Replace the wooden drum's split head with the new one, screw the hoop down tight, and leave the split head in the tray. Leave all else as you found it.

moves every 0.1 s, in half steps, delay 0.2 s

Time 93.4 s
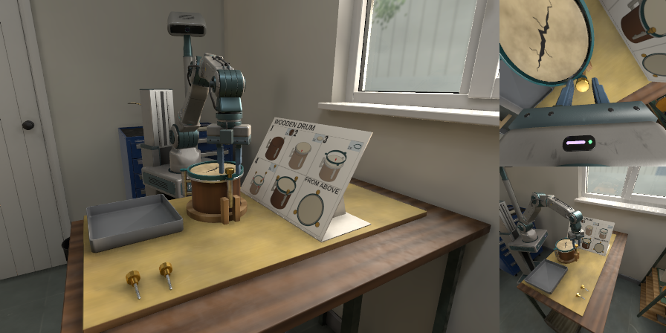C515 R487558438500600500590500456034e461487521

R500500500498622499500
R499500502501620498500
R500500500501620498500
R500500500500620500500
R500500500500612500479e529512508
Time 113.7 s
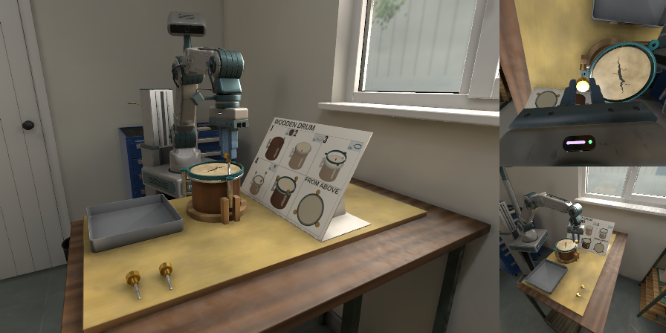C515 R486542434501600498442502581024e447486515

R484496448491600485500
R484504448490600483500
R486508449489600478500
R488514450490600477500
R486518454493600474500
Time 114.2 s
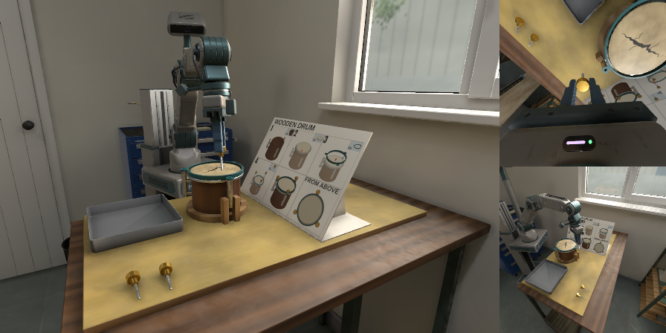C515 R481541420509598485537511592024e447490512

R486520454495598470500
R486524454496596466500
R490526455496596462500
R491528458499594461500
R490528459500594457500
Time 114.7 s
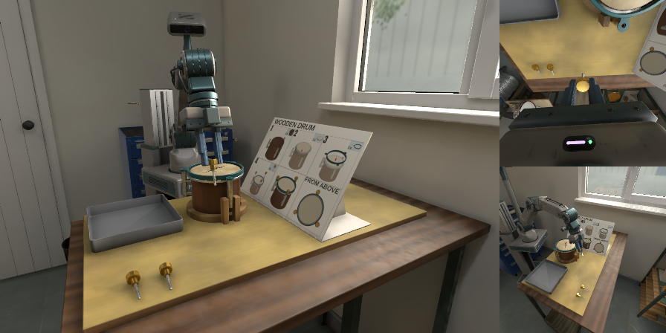C515 R478546408516594471594495535024e447490511

R490530461504592454500
R490530461504590452500
R490532461506588448500
R492534462507586445500
R488534465508586443500e507510492
